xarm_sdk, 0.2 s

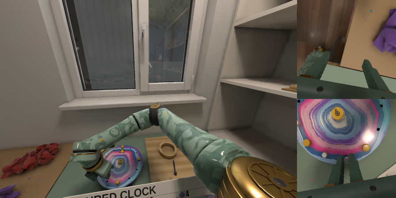R 509 -169 89, 8 -25 -97, -93 -36 1, 12. L 585 306 182, 0 0 -100, 78 -63 -1, 70. Base. Camera 161 -69 574, 62 -70 -35, -75 -66 0
right.set_servo_cartesian([509.3, -169.2, 88.6, 179.4, -15.1, -68.6])
right.set_gripper_position(90)
left.set_servo_cartesian([585.1, 306.0, 181.6, -179.7, -0.1, 51.1])
left.set_gripper_position(542)
base.move(0.0, 0.0, 0.0)

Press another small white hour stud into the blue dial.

right.set_servo_cartesian([512.5, -160.2, 82.0, 179.8, -14.8, -68.5])
right.set_gripper_position(52)
left.set_servo_cartesian([584.8, 305.4, 181.9, -179.7, 0.0, 51.0])
